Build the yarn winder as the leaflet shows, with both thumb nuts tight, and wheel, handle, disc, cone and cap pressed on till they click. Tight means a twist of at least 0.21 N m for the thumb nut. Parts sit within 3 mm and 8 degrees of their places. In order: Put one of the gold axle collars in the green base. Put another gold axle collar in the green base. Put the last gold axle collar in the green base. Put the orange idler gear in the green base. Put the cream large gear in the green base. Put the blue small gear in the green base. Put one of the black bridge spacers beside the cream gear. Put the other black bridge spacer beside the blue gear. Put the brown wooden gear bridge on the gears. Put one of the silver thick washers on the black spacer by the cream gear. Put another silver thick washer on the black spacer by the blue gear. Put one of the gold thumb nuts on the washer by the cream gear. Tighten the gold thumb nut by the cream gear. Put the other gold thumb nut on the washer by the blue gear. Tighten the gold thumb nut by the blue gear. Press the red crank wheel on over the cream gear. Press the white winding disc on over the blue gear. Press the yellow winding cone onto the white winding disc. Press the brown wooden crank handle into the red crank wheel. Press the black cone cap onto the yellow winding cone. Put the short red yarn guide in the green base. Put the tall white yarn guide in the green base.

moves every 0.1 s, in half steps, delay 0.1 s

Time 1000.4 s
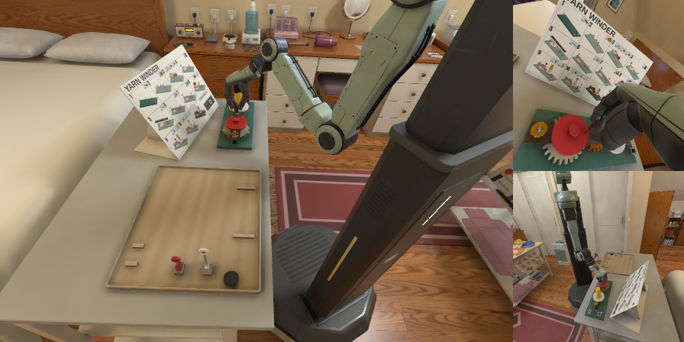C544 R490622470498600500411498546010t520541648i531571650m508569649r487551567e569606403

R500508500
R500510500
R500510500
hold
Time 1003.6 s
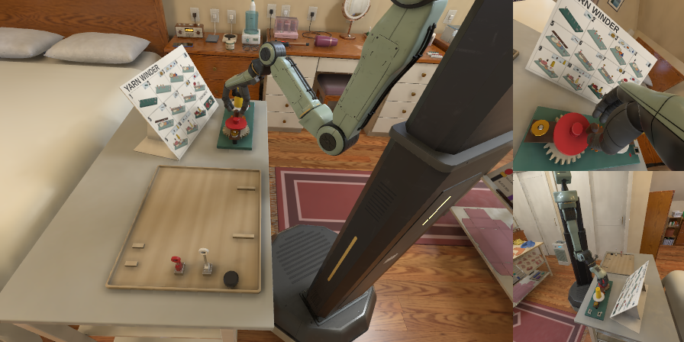C544 R490625470499600500411499546033t520530649i530582650m508582650r487549579e570606402

hold
hold
Rt500502500i500498500m500499500
Rt500505500i500495500m500496500
Rt500505500i500495500m500496500
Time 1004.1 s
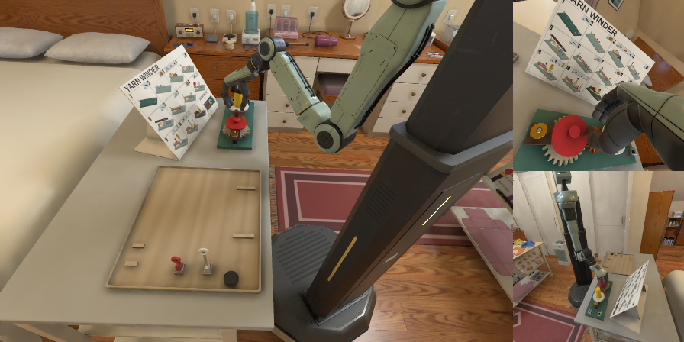C544 R489622470500600500411500546033t520530649i530582650m508582650r487549580e568605404

Rt500505500i500495500m500496500
Rt500504500i500495500m500495500
Rt500504500i500495500
Rt500504500i500495500m500495500
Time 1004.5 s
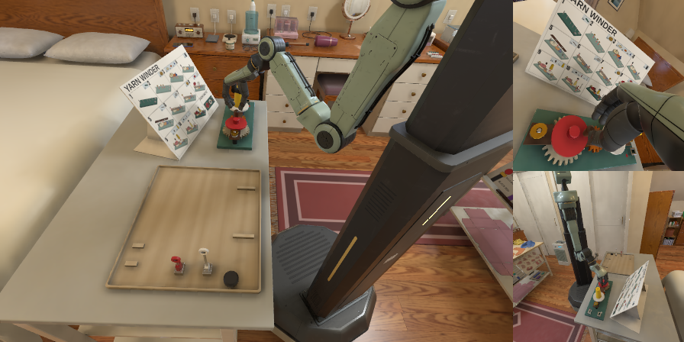C544 R489622470500600500411500546021t520536649i530576650m508577650r487549580e568605404

Rt500504500i500495500m500495500
Rt500504500i500495500m500495500
Rt499505500i500494500m500495500
Rt499505500i500494500m500495500
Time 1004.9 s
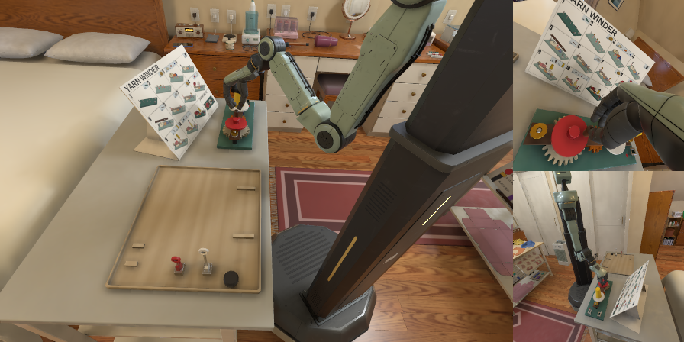C544 R489622471500600500411500546010t520541649i531570650m508571650r487549580e568605404

Rt500505500i500494500m500495500
Rt500505500m500495500
Rt500505500m500495500
Rt500506498i499496499m499497499r500500499
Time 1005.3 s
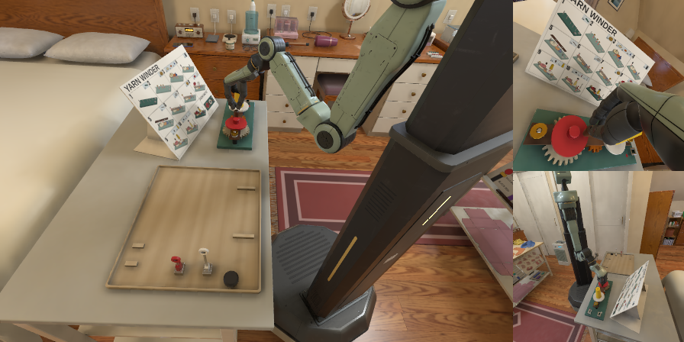C544 R489622471500600500411500546000t520547649i531563650m508565650r487549580e568605404

R500502500t501515495i498492497m499493497r500500497
R500506500t502518493i498491496m499492496r500500496
R500508500t502516494
R500508500t501507498i499497499m500497499r500500497
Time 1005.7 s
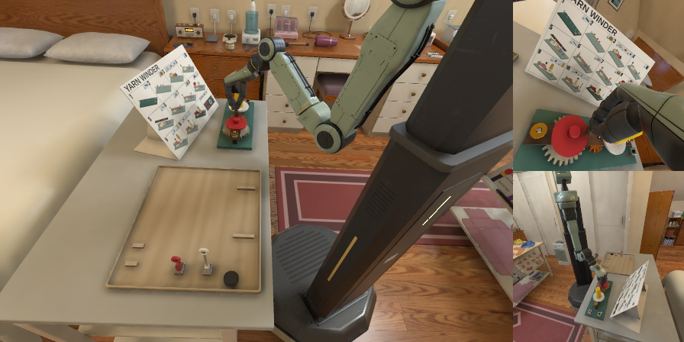C544 R489623471500600500411500546000t519551648i530561650m508561649r487549577e568605404

R500508500t501501500i500499500m500499500r500500497
R500508500i500499500m499500500r500500497
Rt500501499i500499499m499500500r500501497
Rt501506497i499494498m500498498r500501499
